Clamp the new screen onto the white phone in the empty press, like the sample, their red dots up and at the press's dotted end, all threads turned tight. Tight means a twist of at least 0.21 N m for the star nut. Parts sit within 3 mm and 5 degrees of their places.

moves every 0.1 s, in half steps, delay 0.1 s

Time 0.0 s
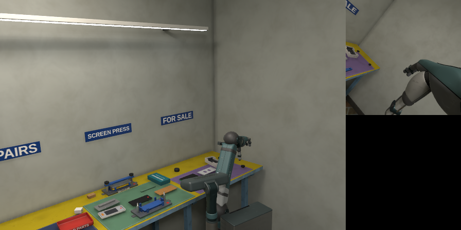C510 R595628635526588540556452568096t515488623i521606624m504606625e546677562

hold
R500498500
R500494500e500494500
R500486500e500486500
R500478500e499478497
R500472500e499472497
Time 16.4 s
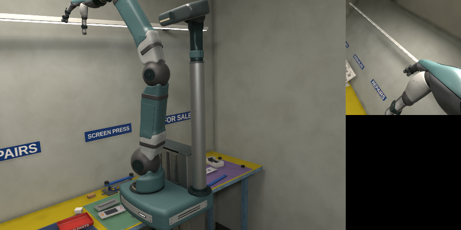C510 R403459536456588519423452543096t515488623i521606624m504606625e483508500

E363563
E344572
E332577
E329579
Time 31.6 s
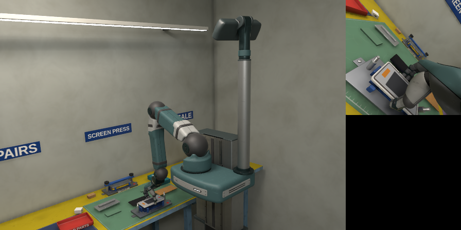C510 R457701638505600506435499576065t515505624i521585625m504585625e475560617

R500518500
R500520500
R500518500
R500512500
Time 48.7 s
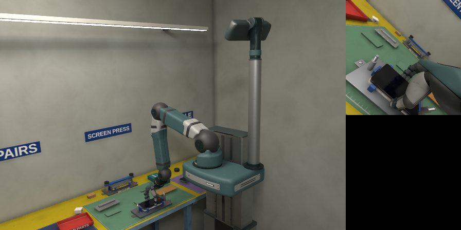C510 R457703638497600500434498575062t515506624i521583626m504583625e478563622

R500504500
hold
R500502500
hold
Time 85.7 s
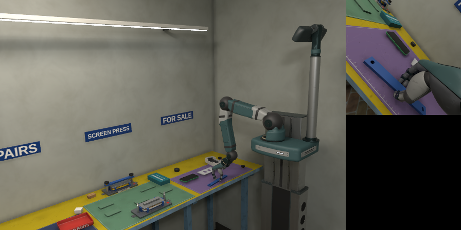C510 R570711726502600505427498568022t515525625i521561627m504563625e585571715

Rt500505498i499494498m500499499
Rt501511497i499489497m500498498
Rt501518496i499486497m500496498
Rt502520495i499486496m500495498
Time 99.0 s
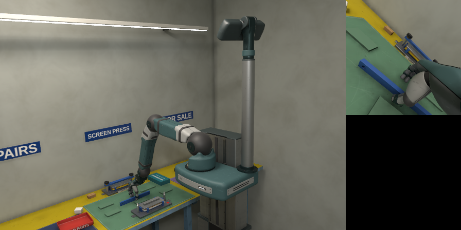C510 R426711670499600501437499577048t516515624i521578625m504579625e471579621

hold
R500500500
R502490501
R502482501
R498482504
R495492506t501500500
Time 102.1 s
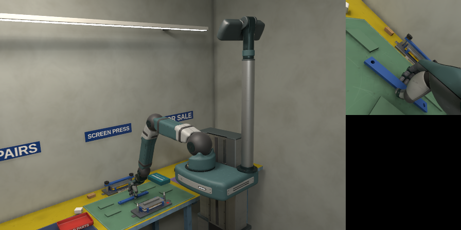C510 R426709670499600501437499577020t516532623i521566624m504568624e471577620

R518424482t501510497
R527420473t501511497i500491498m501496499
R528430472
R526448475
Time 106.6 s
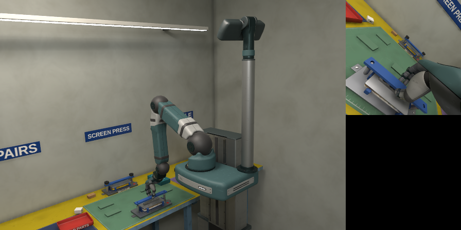C510 R458694638501600501438500579019t516531624i522565625m504566625e479553616

R500514500
R500514500
R500512500
R500508500
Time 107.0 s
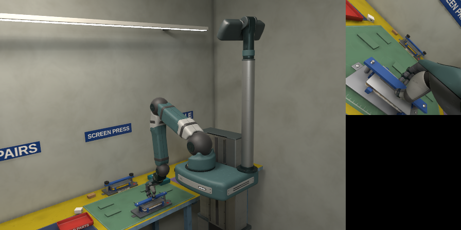C510 R458697638501600501438500579019t516531624i522565625m504566625e478556617

hold
hold
hold
Rt501506498i499496499m500497499
R500500500t500501500i500499500m500499500
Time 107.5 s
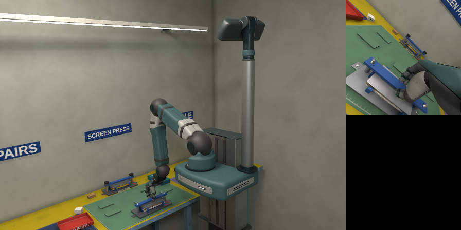C510 R458698638501600501438500579019t516531624i522565625m504566625e478557618

Rt500498500i500502500m500502500
Rt500496500i500504500m500505500
Rt500496500i500505500m500505500
Rm500503500
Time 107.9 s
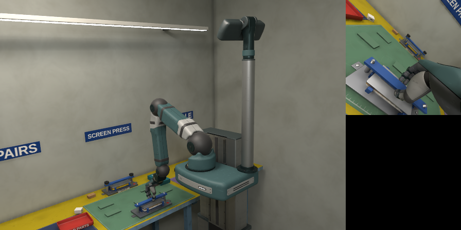C510 R458698638501600501438500579025t516528624i521568625m504569625e478557618

Rt500496500
hold
R500490500502500501500
R501472498504500502500t499498501
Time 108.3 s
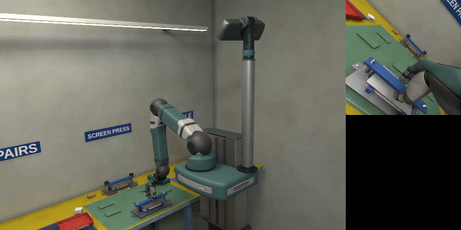C510 R458698638501600501438500579032t516524624i522571626m504571625e478557618

R497450510506502505500t499491501i500508500m500508500
R492432529512504511500
R484436554518506514500t500493500
R478458579521508515500
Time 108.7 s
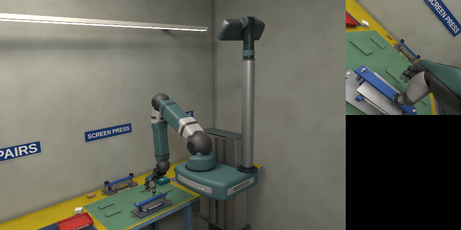C510 R457687642496600508440491579046t515517625i522578626m504578625e480550615

R474480595523508516500
R478488601525510517500
R481488600525510517500
R485488600525510517500
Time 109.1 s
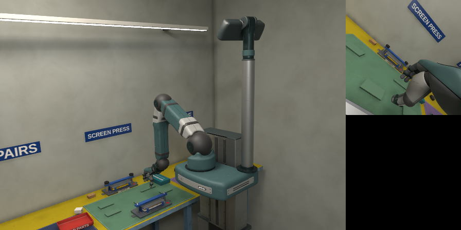C510 R451682661485596524447472580049t515515625i522579626m504579625e483551618

R487488601526510515500
R490490603526510515500
R494490605526510515500
R497490604524510514500
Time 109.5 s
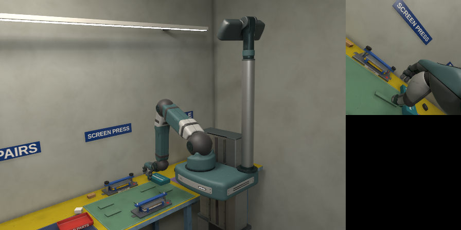C510 R448680680478589539455455577049t515515624i522579626m504579625e485559624

R499490594523508512500
R501492577520506510500
R502494553514504507500
R503498524
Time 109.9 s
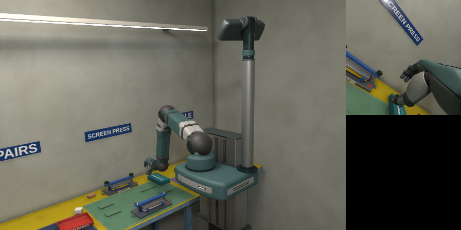C510 R448677701473579554464439571049t515515624i522579626m504579625e488568629

hold
R503500499
hold
R500500500500500500500 B498500500
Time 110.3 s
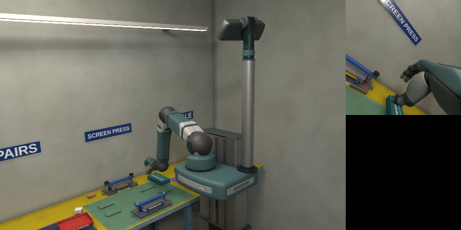C510 R448677703473578556465438570049t515515624i522579626m504579625e488570630

B490500500
B477500500
B464500500
B453500500
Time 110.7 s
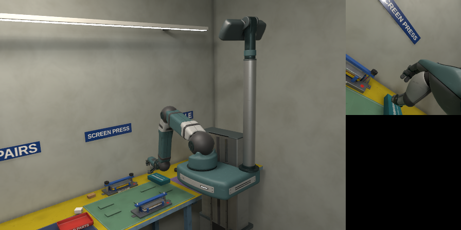C510 R452677706473578556465438570049t515515625i522579626m504579625e491570632

B444500500
B437500500
B433500500
B430500500
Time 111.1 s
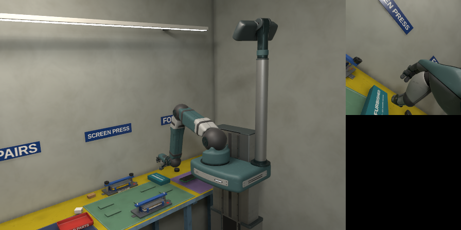C510 R470677722473578556465438570049t515515624i522579626m504579625e508570646

B431500500
B434500500
B439500500
B447500500
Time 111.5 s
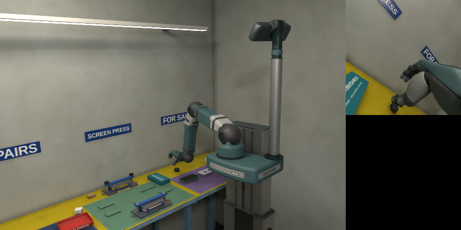C510 R492677740472578556465438570049t515515624i522579626m504579625e529570664

B456500500
B468500500
B480500500
B491500499
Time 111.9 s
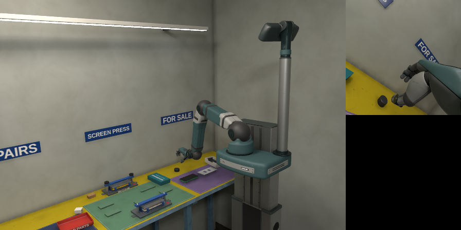C510 R504677750472578556465438570049t515515625i522579626m504579625e544570676

B498500494
B501500483
B501500470
R504500502 B500500458
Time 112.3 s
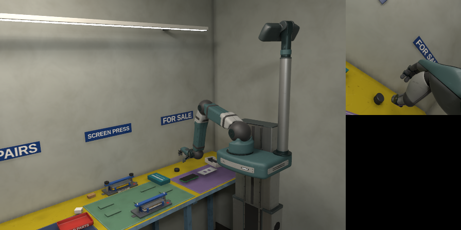C510 R509677753474578557467438571049t515515624i522579626m504579625e547570678

R504500502 B500500447
B500500438
B500500431
R500500500 B500500425
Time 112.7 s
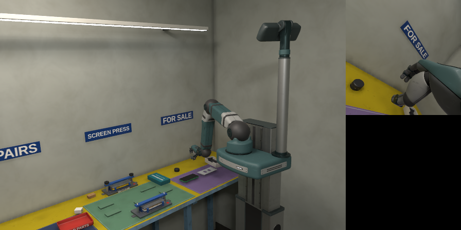C510 R528677763482578560477438575049t515515625i522579626m504579625e556570684

B500500420
R502500500 B500500417
B500500417
B500500418
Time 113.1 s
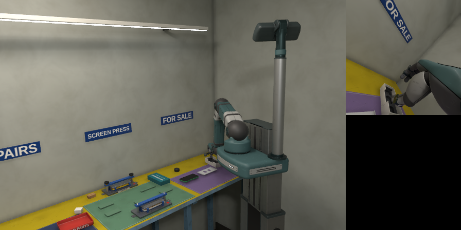C510 R568677775498578562496438578049t515515625i522579626m504579625e573570691

B500500421
B500500426
B500500433
B500500441
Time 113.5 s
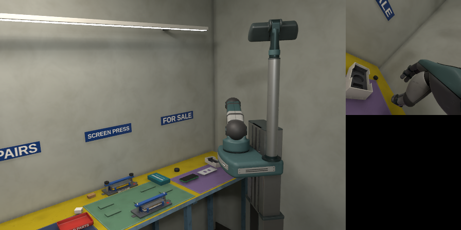C510 R604677776511578561514438577049t515515625i522579626m504579625e591570693

B500500451
R500500500 B500500462
R498500501 B500500473
B500500485
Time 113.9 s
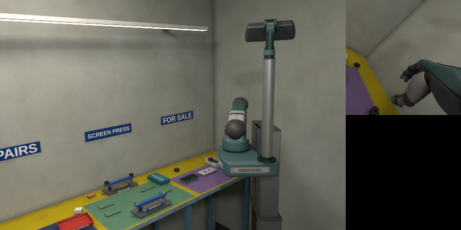C510 R626677774519578559524438574049t515515624i522579626m504579625e603570693

R497498499
hold
R500500500
hold
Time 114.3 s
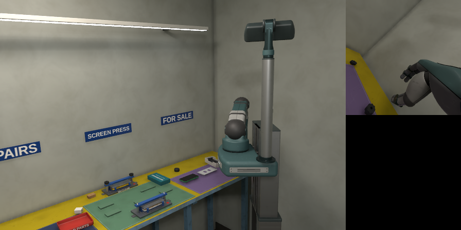C510 R628677773520578559525438574049t515515625i522579626m504579625e605570693

hold
hold
R502506508492500502500
R504516518483500506500
R507524527473500509500
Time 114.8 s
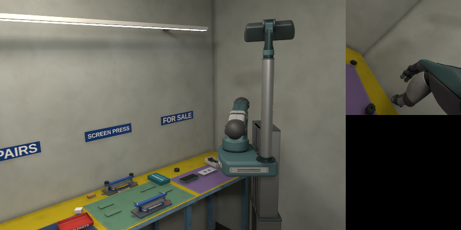C510 R628677774520579558525439575049t515515624i522579626m504579625e605570693

R506528532466500511500
R507528535464500512500
R507530535464500512500
R509534533464500512500
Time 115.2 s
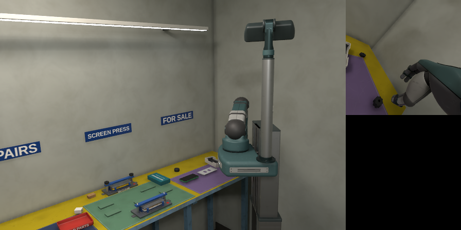C510 R629684779513591539528458586049t515515625i522579626m504579625e604570693

R508540531464500512500
R506556525464500512500
R504572520466500511500
R501576510475500508500
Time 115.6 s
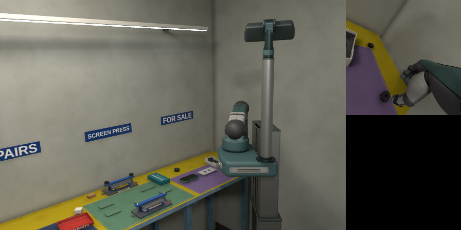C510 R630693785505599515531484594049t515515625i522579626m504579625e605578694

R501568504485500505500
R500552500492500502500
R500540500
R500526500
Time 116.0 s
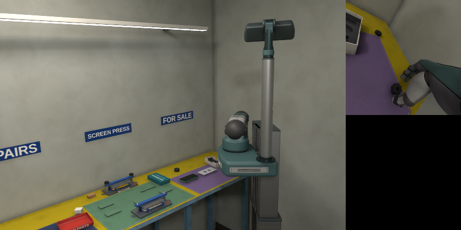C510 R631707786501600501531499595049t515515625i522579626m504579625e605594695

R500518500
hold
R500502500500500500500
hold
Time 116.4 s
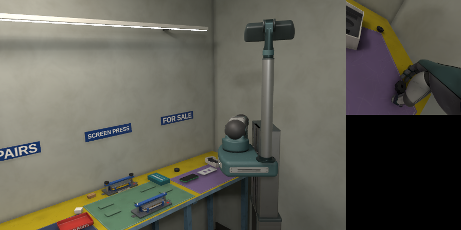C510 R631711786501600501531499595049t515515625i522579626m504579625e605598695

hold
Rt500506500i500495500m500495500
hold
Rt500506500i500494500m500495500
Rt500505500i500494500m500495500
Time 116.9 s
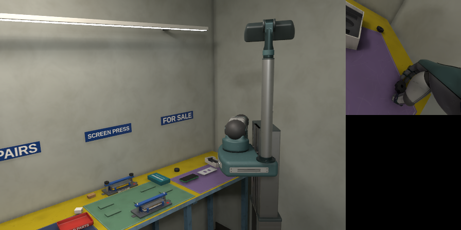C510 R631711786500600501531499595042t515518625i522575626m504576625e605598695

Rt500504500i500494500m500495500
Rt500504500i500494500m500495500
Rt500504500i500494500m500495500
Rt500505500i500494500m500495500
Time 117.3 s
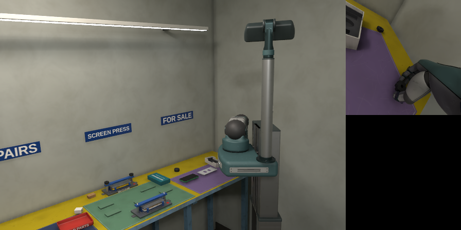C510 R631711786501600501531499595032t515523625i522569626m504571625e605598695

Rt500502500i500496500m500495500
Rt500500499i499499500m500495500
Ri499500499m500495500
Rt500506499i499495499m500500499
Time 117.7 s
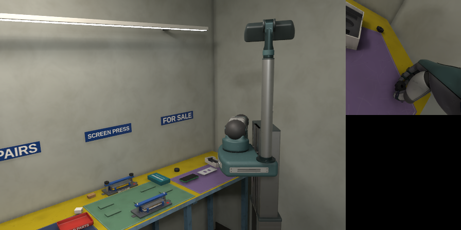C510 R631711786501600501531499595026t515524625i522566626m504565626e605598695

Rt501513498i500491498m500499499
Rt501516497i500490498m500499499
R500498500t501514497m500497499
R500486500
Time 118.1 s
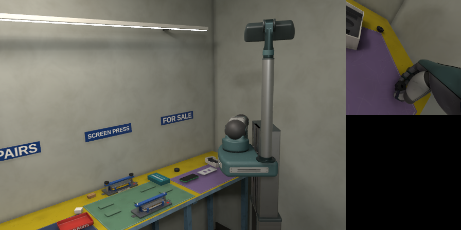C510 R631711786501600501531499595024t515525624i521565626m504564625e605598695

R500472500502500499500i499490497
R499452498510500497500i499489497m500496499
R499442496517500494500t502514497
R499438496527500491500
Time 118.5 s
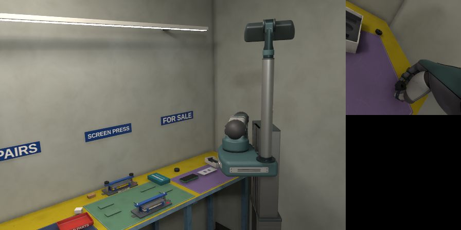C510 R631707786501600502531497595024t515526624i521565626m504564625e605592695

R498444494532500490500
R498450494534500489500t502515496i499488496m500496498
R498452494536500488500t502517496i499487496
R498454494536500488500
